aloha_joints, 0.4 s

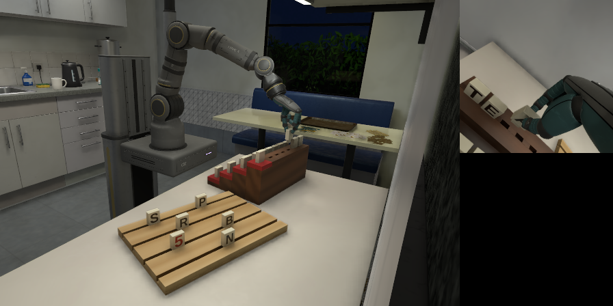R joints -4 9 7 105 -24 32 36, 533 67 1043, 1 0 -100, 99 -15 1, 2, tips 13 29 104, 13 50 105, 5 38 53. Torso joints 550. Base. Camera 848 -833 1274, -49 81 -32, 85 53 4
[-0.076, 0.151, 0.121, 1.838, -0.420, 0.563, 0.629, 0.03, 0.013, 0.029, 0.104, 0.013, 0.050, 0.105, 0.005, 0.038, 0.053, 0.550, 0.000, 0.000, 0.000]

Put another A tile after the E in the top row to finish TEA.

[-0.094, 0.166, 0.117, 1.842, -0.454, 0.554, 0.677, 0.00, 0.013, 0.035, 0.102, 0.014, 0.043, 0.103, 0.005, 0.038, 0.053, 0.550, 0.000, 0.000, 0.000]
